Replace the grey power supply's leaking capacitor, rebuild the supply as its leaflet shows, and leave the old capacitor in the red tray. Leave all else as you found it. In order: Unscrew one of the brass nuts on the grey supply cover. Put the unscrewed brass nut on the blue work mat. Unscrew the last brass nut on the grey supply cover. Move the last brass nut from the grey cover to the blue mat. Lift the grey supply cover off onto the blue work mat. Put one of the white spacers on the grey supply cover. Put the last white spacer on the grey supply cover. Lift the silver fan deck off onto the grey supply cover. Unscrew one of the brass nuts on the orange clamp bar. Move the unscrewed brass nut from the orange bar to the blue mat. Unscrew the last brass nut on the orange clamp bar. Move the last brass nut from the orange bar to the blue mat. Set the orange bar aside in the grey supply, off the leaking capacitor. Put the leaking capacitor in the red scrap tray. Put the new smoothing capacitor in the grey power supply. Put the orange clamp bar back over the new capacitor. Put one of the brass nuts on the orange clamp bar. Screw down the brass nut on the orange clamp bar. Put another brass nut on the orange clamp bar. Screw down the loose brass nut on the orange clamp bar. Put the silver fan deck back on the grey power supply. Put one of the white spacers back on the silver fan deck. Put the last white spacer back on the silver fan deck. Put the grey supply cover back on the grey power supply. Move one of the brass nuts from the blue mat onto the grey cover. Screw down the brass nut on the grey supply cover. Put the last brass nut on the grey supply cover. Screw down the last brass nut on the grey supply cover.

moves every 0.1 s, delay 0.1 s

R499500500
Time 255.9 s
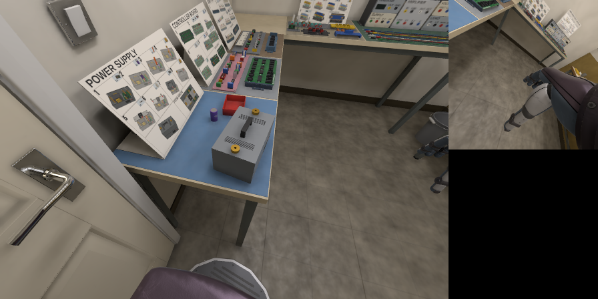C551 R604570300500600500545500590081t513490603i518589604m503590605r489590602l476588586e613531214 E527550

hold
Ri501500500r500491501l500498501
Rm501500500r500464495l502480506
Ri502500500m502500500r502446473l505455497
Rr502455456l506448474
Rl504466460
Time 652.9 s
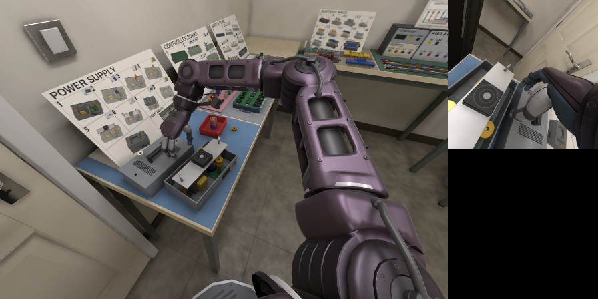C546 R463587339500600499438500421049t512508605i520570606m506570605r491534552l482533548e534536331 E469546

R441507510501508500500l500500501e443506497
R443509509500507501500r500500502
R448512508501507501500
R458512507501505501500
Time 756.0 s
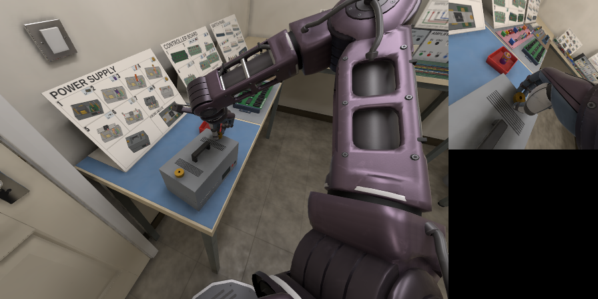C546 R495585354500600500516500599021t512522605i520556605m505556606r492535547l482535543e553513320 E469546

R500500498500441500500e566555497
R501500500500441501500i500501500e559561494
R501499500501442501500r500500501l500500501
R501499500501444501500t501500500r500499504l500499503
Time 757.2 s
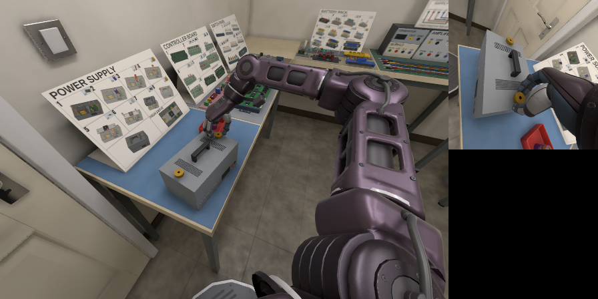C546 R495585353500600499411499455025t512520605i520558605m506559605r492534555l482533550e565541325 E469546

R500500498501471500500e475490510
R500500498500476500500e476478506
R500499499500486499500
R500499499501495499500
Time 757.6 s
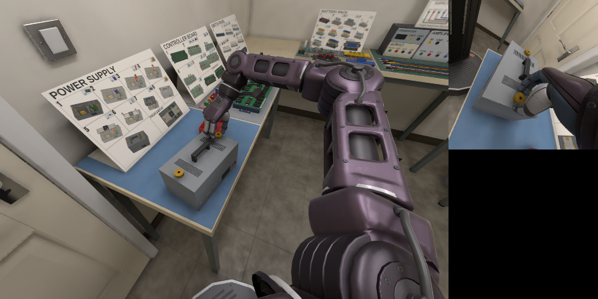C546 R495585353500600499430499429025t512521605i520558605m506559605r492534556l482533550e557536327 E469546

hold
R500499499
Rt500504500i500497500m500497500
Rt500506500i500495500m500496500
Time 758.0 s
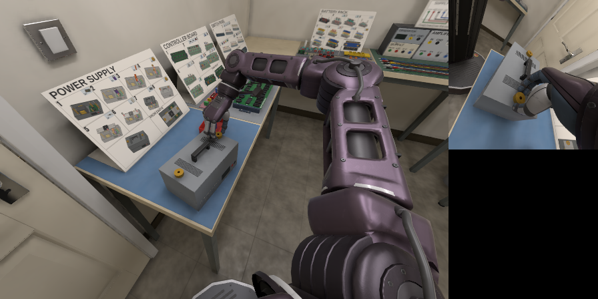C546 R495585354500600500430500428024t512521605i520558605m506558605r492534556l482533550e557536327 E469546

R499500499500501500500m500496500
Rt500500499i500495500m500496500
R499500499500502500500t500504499i499499500m500499500
Rt501510497i499497499m499498499r500500499l500500499
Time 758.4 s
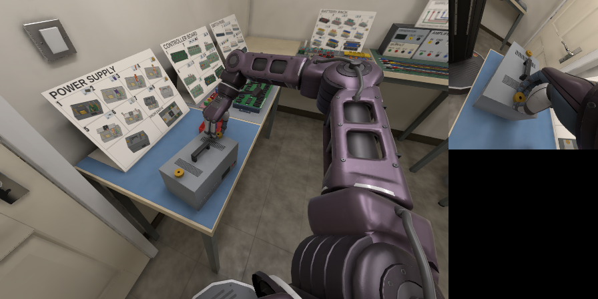C546 R495585354500600500429500429020t513522605i520554606m506555605r492534556l482533550e557536327 E469546

R500500499500502500500t501516496i499495498m499496498r500500497l501500498
R500499499500511500500t501517495i499493498m499494498
R499499499500523500500m500494498l501500498e519497492
R499499498500537500500r500500498l500500498
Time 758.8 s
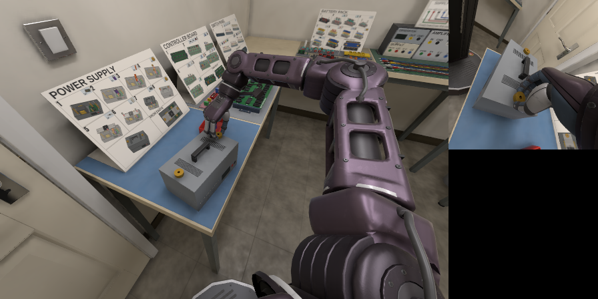C546 R495585354500600500422500437017t512525604i520554605m505554605r492534553l483533548e558536327 E469546

R499499498500546500500r500500498l500500498
R499499498500552500500r500500498l500500498
R499499499500554500500e531504482
R499499499500553501500t503515496r499500498l500501498
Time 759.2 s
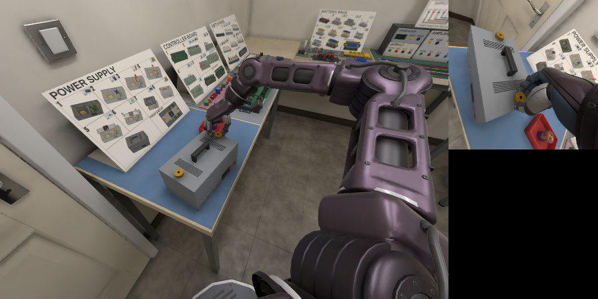C546 R495586354501600500400501503017t511525604i520554605m505554605r492534551l482533546e573535320 E469546

R499499499500552501500e515501490
R499499499500551500500e507503496
R499499499500552500500t504514496i498493498r500501498l500501498
R499500500500553500500
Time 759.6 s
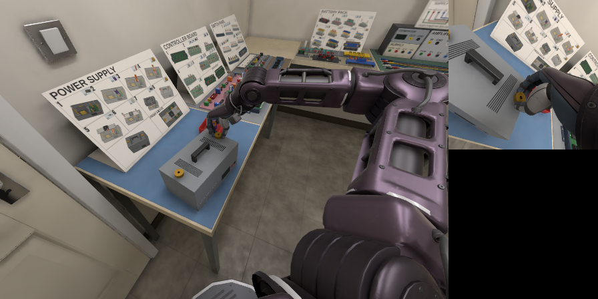C546 R495586353500600499426501567016t511526604i520554605m505555605r491534549l482534544e576536317 E469546

R499499500500554500500
R499499500500555500500e465481515
R498500500500556499500e455467514
R499500500500556499500t504514496i499492497m500493497r500501499e444454508
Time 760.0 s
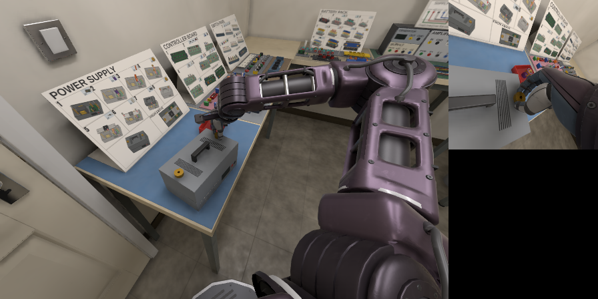C546 R494586353499600499489501599017t511525604i520554605m505555605r492535548l482535543e564528322 E469546

R499499500500556498500e436448501
R500499500500545498500e445457496
R500498500501525499500
hold
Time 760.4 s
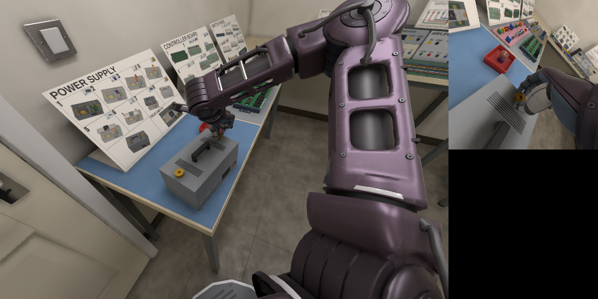C546 R495586354500600500543500590016t511525604i520554605m505555605r492535547l482535543e548515322 E469546

R501499499500502499500
Rt504512496i499494498m500495498r500501500
Rt502510498i499495499m500496499
R499499499500498500500t500503499i500498499m500499499r499500500e500497498
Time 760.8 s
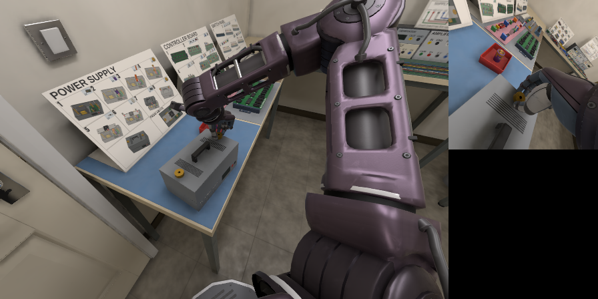C546 R495586354500600500546500589017t513525605i520554605m505554605r492536547l482535543e545513322 E469546

R499499499500492500500t500499500i500501500m500501500r500499500e504495496
R500499499500474500500t500497500i500503500m500503500
R499500499500456500500t500497500i500503500m500503500
R500500498500444500500e562537497
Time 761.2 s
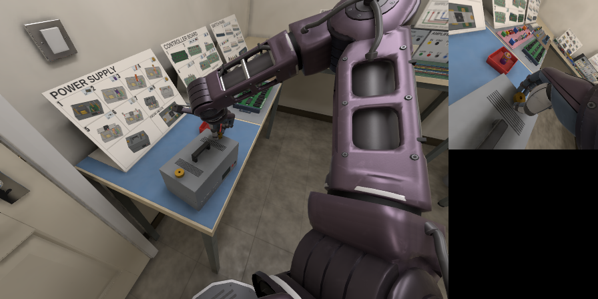C546 R495586354500600500516500599023t512522605i520556605m505557605r492535547l482535543e553513320 E469546

R500500498500441500500t500498500m500500499r500500501l500500501e565555497
R501499499500441500500m500499500r500500502l500500502e558561494
R501499500500442501500
R500499500501445501500
